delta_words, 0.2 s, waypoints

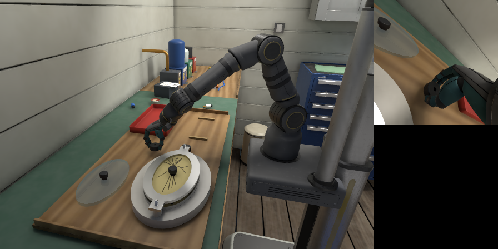R -111 464 799, 0 100 0, -88 0 48, 31, tips 12 19 104, 18 62 105, 4 62 105. Base. Camera 516, 1 42 91, 100 -1 0

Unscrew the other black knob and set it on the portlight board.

R down 22 near 1 cw 4 close 15t502514497i499490498m500493498 B500500500
